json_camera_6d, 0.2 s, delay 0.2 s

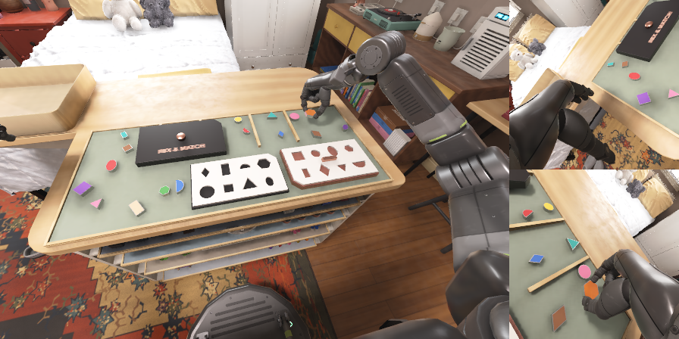R 173 -180 589, -3 60 80, -64 -63 44, 16, tips 15 24 124, 15 66 125, 6 44 67, -10 40 59, -21 39 54. L -494 -20 333, -4 60 80, -22 78 -59, 96, tips 15 12 123, 21 -106 124, 4 -106 125, -13 -107 122, -28 -104 102. Base. Camera 416, 4 -60 -80
{"right": {"position": [0.173, -0.180, 0.589], "rotation": [-0.770, 0.498, -0.400, -0.638, -0.630, 0.443], "gripper": 0.016, "thumb": [0.015, 0.024, 0.124], "index": [0.015, 0.066, 0.125], "middle": [0.006, 0.044, 0.067], "ring": [-0.010, 0.040, 0.059], "little": [-0.021, 0.039, 0.054]}, "left": {"position": [-0.494, -0.020, 0.333], "rotation": [0.974, 0.199, -0.104, -0.222, 0.775, -0.592], "gripper": 0.096, "thumb": [0.015, 0.012, 0.123], "index": [0.021, -0.106, 0.124], "middle": [0.004, -0.106, 0.125], "ring": [-0.013, -0.107, 0.122], "little": [-0.028, -0.104, 0.102]}, "base": [0.000, 0.000, 0.000]}

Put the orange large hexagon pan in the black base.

{"right": {"position": [0.102, -0.114, 0.534], "rotation": [-0.892, 0.343, -0.295, -0.451, -0.723, 0.523], "gripper": 0.001, "thumb": [0.015, 0.032, 0.123], "index": [0.016, 0.058, 0.123], "middle": [0.007, 0.045, 0.063], "ring": [-0.010, 0.041, 0.058], "little": [-0.021, 0.040, 0.052]}, "left": {"position": [-0.494, -0.020, 0.334], "rotation": [0.975, 0.199, -0.104, -0.221, 0.775, -0.592], "gripper": 0.096, "thumb": [0.015, 0.012, 0.123], "index": [0.021, -0.106, 0.124], "middle": [0.004, -0.106, 0.125], "ring": [-0.013, -0.107, 0.122], "little": [-0.028, -0.104, 0.102]}, "base": [0.000, 0.000, 0.000]}
